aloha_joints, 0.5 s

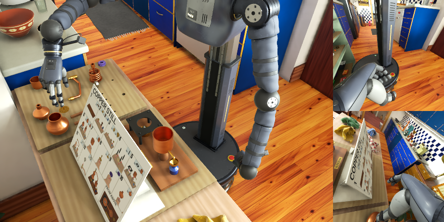R joints 79 39 -79 73 87 -56 -10, 671 -183 1063, -1 0 -100, 75 67 0, 90, tips 15 -6 124, 24 99 126, 6 99 125, -10 40 66, -22 39 59. L joints 9 26 -38 27 70 -81 -119, 113 366 584, -58 21 -79, 33 94 1, 37, tips 15 -21 124, 21 -72 126, 4 -73 125, -13 -73 121, -28 -75 109. Torso joints 796. Base. Camera 1017 637 1758, -53 -48 -70, -67 74 0
[0.156, 0.458, -0.666, 0.464, 1.223, -1.407, -2.086, 0.39, 0.015, -0.021, 0.124, 0.021, -0.072, 0.126, 0.004, -0.073, 0.125, -0.013, -0.073, 0.121, -0.028, -0.075, 0.109, 1.384, 0.684, -1.372, 1.281, 1.525, -0.970, -0.181, 0.94, 0.015, -0.006, 0.124, 0.024, 0.099, 0.126, 0.006, 0.099, 0.125, -0.010, 0.040, 0.066, -0.022, 0.039, 0.059, 0.796, 0.000, 0.000, 0.000]

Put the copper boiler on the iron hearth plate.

[0.157, 0.458, -0.666, 0.462, 1.223, -1.407, -2.086, 0.39, 0.015, -0.020, 0.124, 0.021, -0.073, 0.125, 0.004, -0.073, 0.125, -0.013, -0.073, 0.121, -0.028, -0.075, 0.109, 1.214, 0.663, -1.297, 0.996, 1.635, -0.885, -0.551, 0.94, 0.015, -0.006, 0.124, 0.024, 0.099, 0.126, 0.006, 0.099, 0.125, -0.010, 0.040, 0.065, -0.021, 0.040, 0.060, 0.796, 0.000, 0.000, 0.000]
